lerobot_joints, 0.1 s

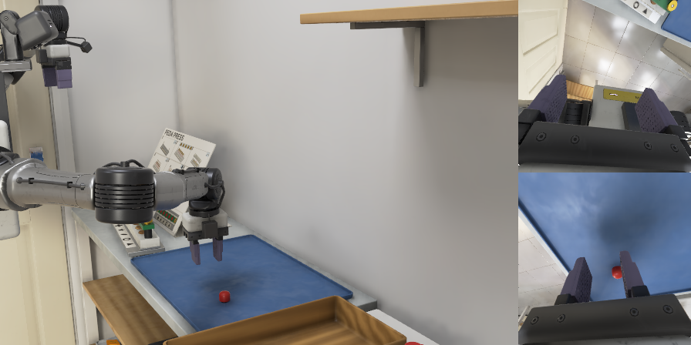R joints 107 77 -116 116 89 -80 -35, 422 -415 88, 0 0 -100, 96 -27 0, 41. L joints 132 38 -78 112 138 -109 86, 309 140 468, 0 0 -100, 0 -100 0, 94. Torso joints 292. Base. Camera -292 -1592 596, 58 78 -22, 80 -60 -3
{"right_j1.pos": 106.9, "right_j2.pos": 76.7, "right_j3.pos": -115.9, "right_j4.pos": 116.4, "right_j5.pos": 89.4, "right_j6.pos": -79.6, "right_j7.pos": -35.4, "right_grip.pos": 43, "left_j1.pos": 132.2, "left_j2.pos": 37.8, "left_j3.pos": -77.8, "left_j4.pos": 112.0, "left_j5.pos": 137.7, "left_j6.pos": -108.5, "left_j7.pos": 86.3, "left_grip.pos": 100, "t1.pos": 291.6, "forward.pos": 0.0, "left.pos": 0.0, "turn_left.pos": 0.0}

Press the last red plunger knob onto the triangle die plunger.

{"right_j1.pos": 104.7, "right_j2.pos": 80.9, "right_j3.pos": -116.0, "right_j4.pos": 112.3, "right_j5.pos": 87.7, "right_j6.pos": -78.4, "right_j7.pos": -43.1, "right_grip.pos": 43, "left_j1.pos": 132.2, "left_j2.pos": 37.8, "left_j3.pos": -77.8, "left_j4.pos": 112.0, "left_j5.pos": 137.7, "left_j6.pos": -108.6, "left_j7.pos": 86.3, "left_grip.pos": 100, "t1.pos": 291.6, "forward.pos": 0.0, "left.pos": 0.0, "turn_left.pos": 0.0}
